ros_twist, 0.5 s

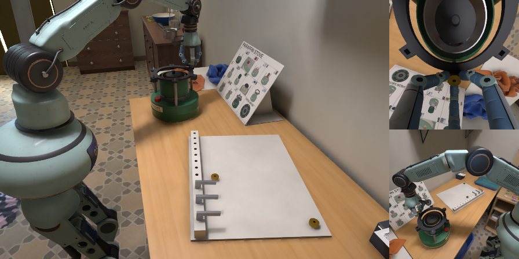R 546 382 221, 1 0 -100, 11 99 0, 21, tips 0 -18 146, 16 10 146, -16 9 146. Base. Camera 239 -846 644, 21 82 -53, 97 -26 -1

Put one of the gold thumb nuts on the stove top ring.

twist: {linear: {x: 0.000, y: 0.000, z: 0.000}, angular: {x: 0.01, y: 0.01, z: -2.05}}
gripper: {position: 0.005}
thumb: {thumb_x: 0.000, thumb_y: 0.000, thumb_z: 0.000}
index: {index_x: 0.000, index_y: 0.000, index_z: 0.000}
middle: {middle_x: 0.000, middle_y: 0.000, middle_z: 0.000}
cmd_vel: {linear: {x: 0.000, y: 0.000}, angular: {z: 0.000}}
